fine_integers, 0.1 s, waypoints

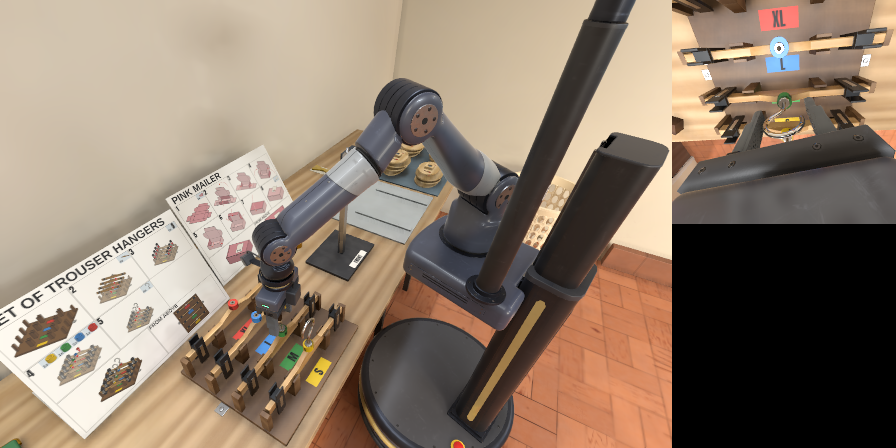R 235 531 144, 0 2 -100, 46 -89 -1, 59. Base. Camera -172 795 776, 55 -58 -60, -71 -70 4
23470,53126,14380,-30373,-7401,-46,5851,0,0,0

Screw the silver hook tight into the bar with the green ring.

23461,53154,14438,-28414,-13185,-105,3651,-12,-82,5
